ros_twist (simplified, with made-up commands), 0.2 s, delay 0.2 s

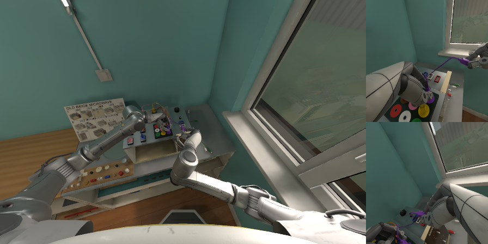R 526 -10 1115, 75 43 -50, 50 -86 1, 1, tips 16 38 135, 18 61 135, 7 48 69, -11 46 61. L 592 93 1046, -20 -43 -88, -86 50 -5, 0, tips 17 -42 133, 18 -63 135, 7 -48 68, -11 -47 60. Base. Head 0 49. Camera 131 1 1636, 66 0 -75, 0 -100 0

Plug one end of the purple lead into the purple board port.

right_twist: {linear: {x: 0.000, y: 0.000, z: 0.000}, angular: {x: 0.00, y: 0.00, z: 0.00}}
right_gripper: {position: 0.000}
right_thumb: {thumb_x: 0.000, thumb_y: 0.000, thumb_z: 0.000}
right_index: {index_x: 0.000, index_y: 0.000, index_z: 0.000}
right_middle: {middle_x: 0.000, middle_y: 0.000, middle_z: 0.000}
right_ring: {ring_x: 0.000, ring_y: 0.000, ring_z: 0.000}
left_twist: {linear: {x: -0.009, y: 0.005, z: -0.007}, angular: {x: 0.00, y: 0.00, z: 0.00}}
left_gripper: {position: 0.000}
left_thumb: {thumb_x: 0.000, thumb_y: 0.000, thumb_z: 0.000}
left_index: {index_x: 0.000, index_y: 0.000, index_z: 0.000}
left_middle: {middle_x: 0.000, middle_y: 0.000, middle_z: 0.000}
left_ring: {ring_x: 0.000, ring_y: 0.000, ring_z: 0.000}
cmd_vel: {linear: {x: 0.000, y: 0.000}, angular: {z: 0.00}}
head: {pan: 0.00, tilt: 0.00}
